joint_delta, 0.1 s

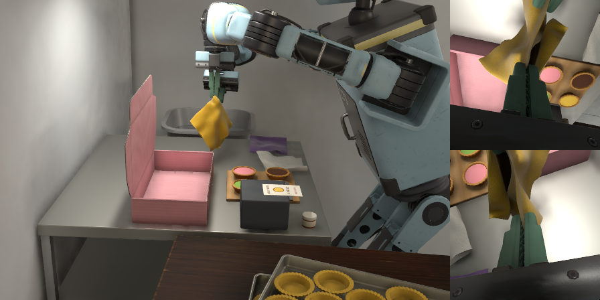R joints 115 51 -96 110 115 -41 -36, 493 -86 157, 11 75 -65, 99 -13 1, 2. L joints 132 -1 -99 71 106 -99 -21, 501 -22 211, 0 21 -98, -100 2 1, 2. Torso joints 434. Base. Camera 460 1450 580, 0 -94 -35, -100 -1 3

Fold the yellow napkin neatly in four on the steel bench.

R474511514500513527476498 L502478494468496484487499 B500500500
